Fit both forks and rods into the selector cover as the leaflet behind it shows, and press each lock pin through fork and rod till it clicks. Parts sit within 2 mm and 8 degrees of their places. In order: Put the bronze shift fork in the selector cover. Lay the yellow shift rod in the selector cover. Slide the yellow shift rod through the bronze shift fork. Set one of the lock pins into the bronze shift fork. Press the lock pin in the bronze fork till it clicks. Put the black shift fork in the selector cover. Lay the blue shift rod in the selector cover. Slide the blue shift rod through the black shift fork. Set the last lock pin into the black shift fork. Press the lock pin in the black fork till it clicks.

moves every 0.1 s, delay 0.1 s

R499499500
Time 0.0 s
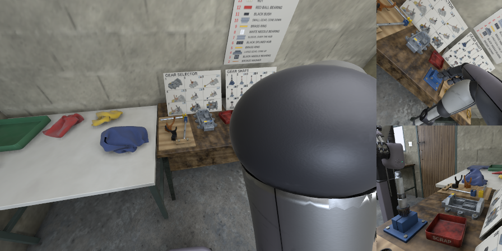C542 R571579332500600500493500600081t513490603i518589604m503590605r489590602e518518266

R499500500
R497502502500499499500
R494507506501497498500e502500501
R490513512501495497500e504500502
R485519518502493496500e507499502
R479525523502491495500e508499503
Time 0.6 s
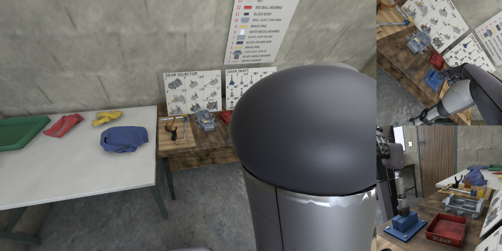C542 R570581334502600501489499599081t513490603i518589604m503590605r489590602e519518267

R472530527503489494500e509499504
R464535529504488494500e511500505
R455537530505486493500e512500505
R446538529505485492500e513500505
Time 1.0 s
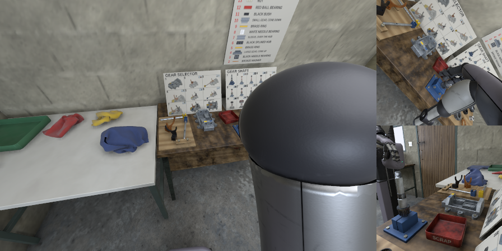C542 R562591343507600504478498598081t513490603i518589604m503590605r489590602e522518268

R437537527506484491500e514499505
R428534523506484491500e515499504
R420529517506484491500e516499504
R414522509506484491500e517499503
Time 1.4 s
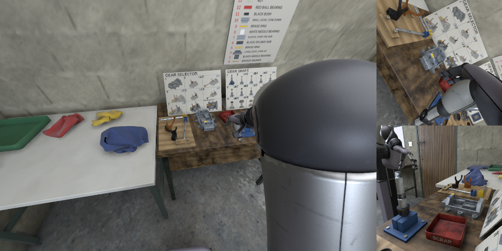C542 R543603352515598512462495592081t513490603i518589604m503590605r489590602e526518270

R409515500505484491500e518499502
R407507492504483491500e519499503
R406501484503483492500e520501505
R407497477501483494500e521504510
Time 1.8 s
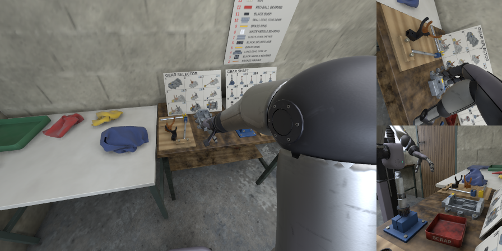C542 R517608353522595520446495584081t513490603i518589604m503590605r489590602e531518271

R409495471499483498500e521508515
R412493469496483502500e523513522
R418490469494484506500e524519528
R426487471492485509500e525525531
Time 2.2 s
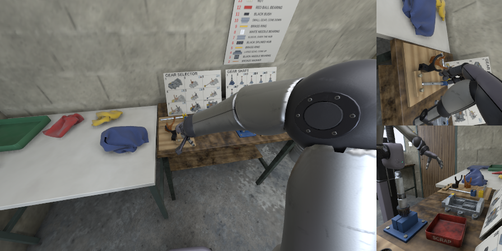C542 R489607345521595522432498574081t513490603i518589604m503590605r489590602e538521276

R437484474490487512500e526529532
R448481479490489513500e525531531
R459479484490492513500e523530528
R469479489491494512500e521528524
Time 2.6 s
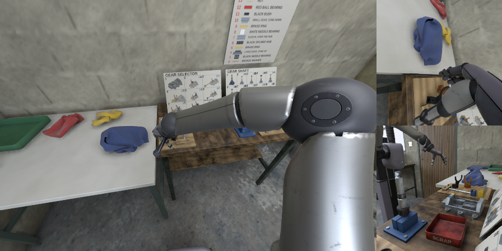C542 R469603337508599515423496564081t513490603i518589604m503590605r489590602e545530286

R478480493492495511500e518525519
R485483496494496509500e515521514
R491487497496497507500e511516510
R495491498e508511506
